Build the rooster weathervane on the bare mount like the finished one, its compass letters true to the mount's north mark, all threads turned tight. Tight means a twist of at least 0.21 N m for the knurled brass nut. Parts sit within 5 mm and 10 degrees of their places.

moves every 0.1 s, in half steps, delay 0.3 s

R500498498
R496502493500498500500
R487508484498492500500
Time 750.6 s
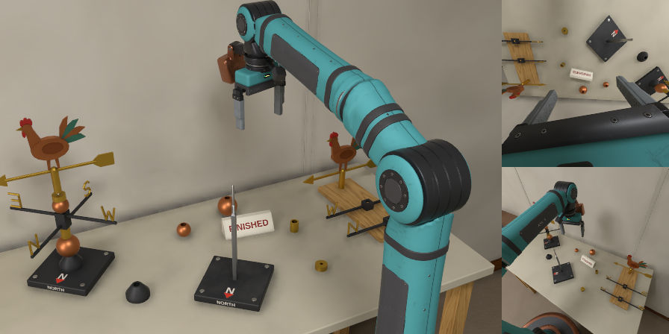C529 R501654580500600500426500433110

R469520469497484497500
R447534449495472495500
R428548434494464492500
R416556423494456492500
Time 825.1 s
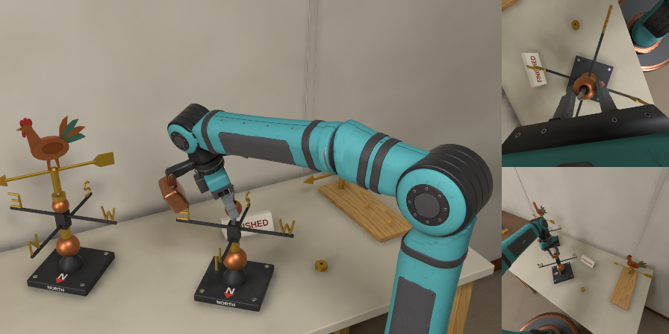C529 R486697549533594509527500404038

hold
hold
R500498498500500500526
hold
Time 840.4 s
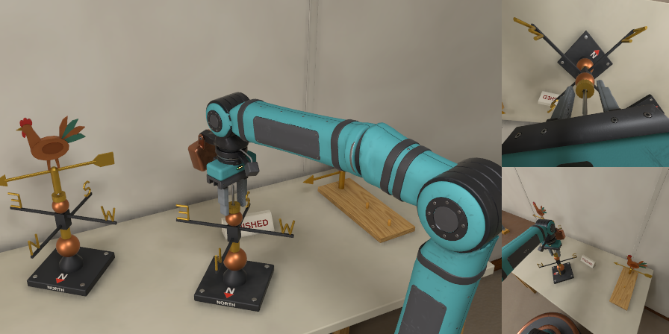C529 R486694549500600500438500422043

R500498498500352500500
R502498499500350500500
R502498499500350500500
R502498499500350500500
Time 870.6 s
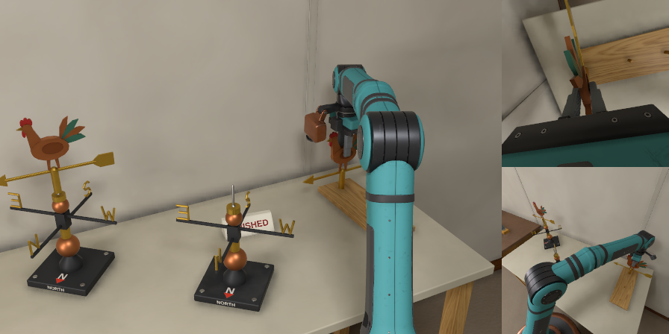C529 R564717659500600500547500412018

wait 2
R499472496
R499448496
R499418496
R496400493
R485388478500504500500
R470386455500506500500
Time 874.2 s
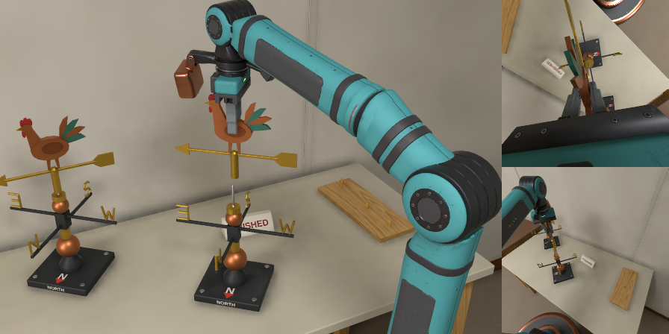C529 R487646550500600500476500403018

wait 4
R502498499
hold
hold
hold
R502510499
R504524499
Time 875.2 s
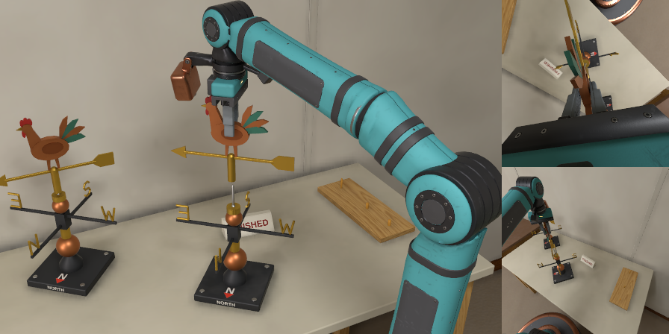C529 R486646549500600500475500403018

R504536499
R502542499
R502550499
R500554498
R502550499
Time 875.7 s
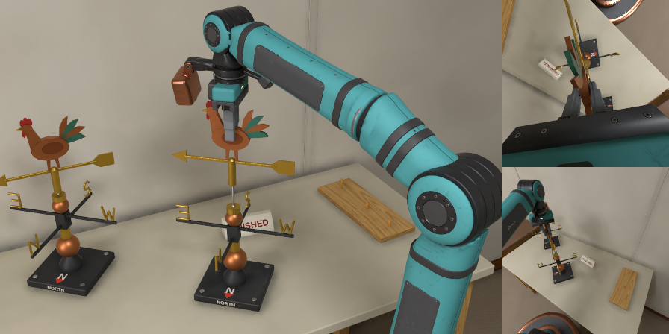C529 R486650549500600500475500403018

R502540499
R502524499
hold
hold
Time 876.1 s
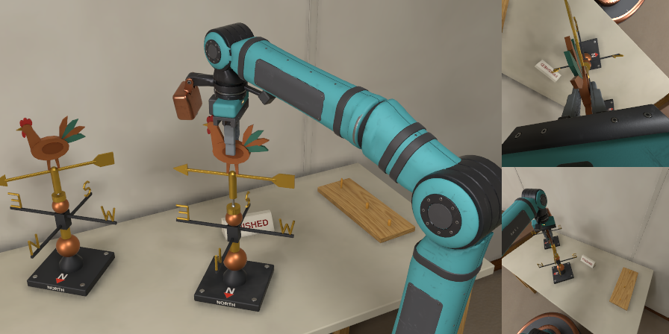C529 R486658549500600500475500403018

hold
R500500498500500498529
hold
hold
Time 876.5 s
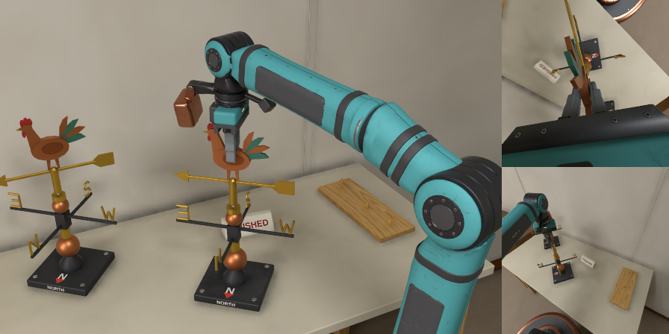C529 R486662549500600500475500403018

hold
hold
hold
R502482499
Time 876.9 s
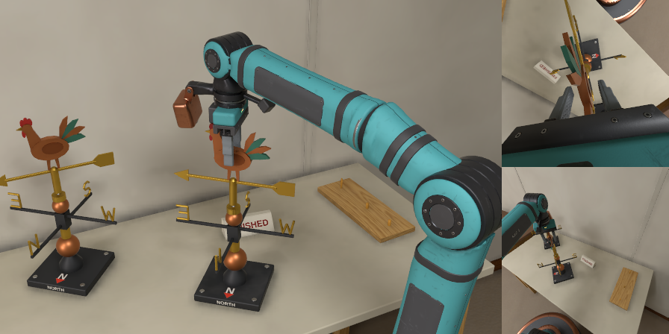C529 R486662549501600500475500403047

R502456499
R502420499
R500388498
R500366498500500502540
R500358498500500500540
R502368499500500500540
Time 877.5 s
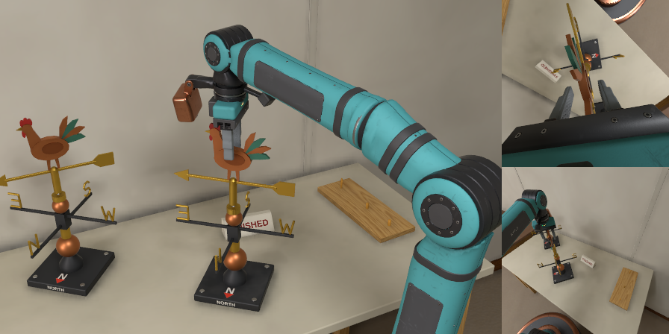C529 R486656549501600500475500403047

R502392499498500500530
R503424497
R503456497
R500480498500500500500
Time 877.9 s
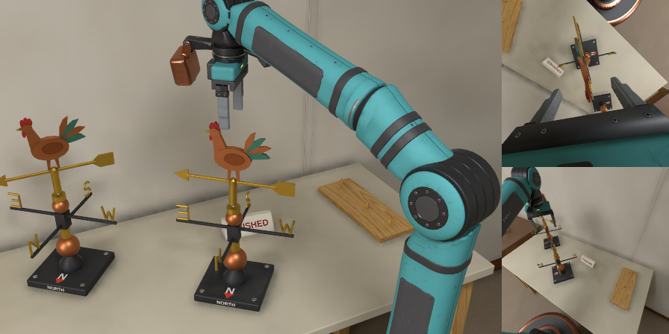C529 R486635549500600500475500403099

hold
hold
hold
R503498497
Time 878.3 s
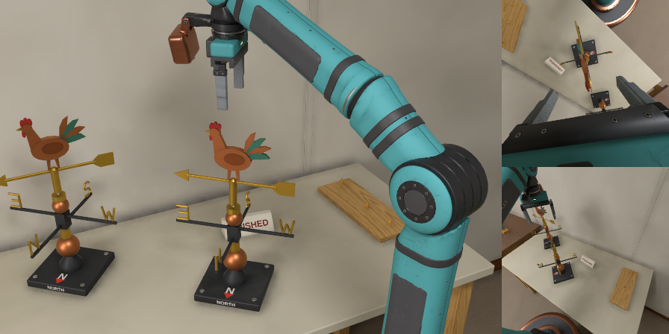C529 R486626549500600500475500403110

hold
hold
hold
hold
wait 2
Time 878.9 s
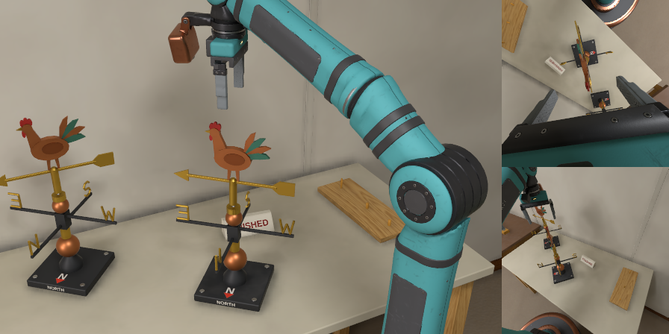C529 R486625549500600500475500403110

hold
hold
hold
hold
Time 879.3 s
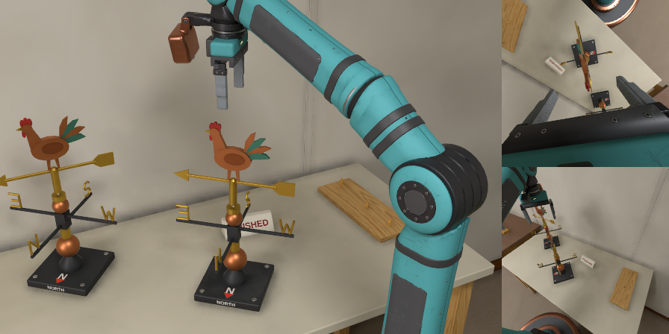C529 R486625549500600500475500403110

hold
hold
hold
hold
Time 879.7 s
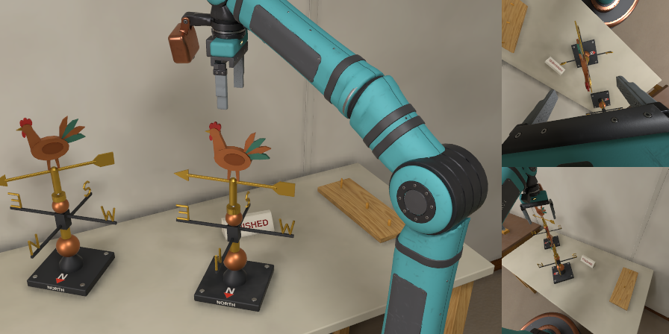C529 R486625549500600500475500403110

done
